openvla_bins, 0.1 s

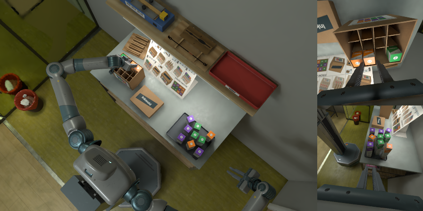R 424 386 1388, -39 -12 91, 65 -74 18, 16. L -187 -305 1701, 37 -13 92, -76 -61 22, 48. Base. Camera 1723, -5 -28 -96

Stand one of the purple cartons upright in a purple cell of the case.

128 128 128 128 128 128 32 128 127 122 128 128 130 111 128 128 128
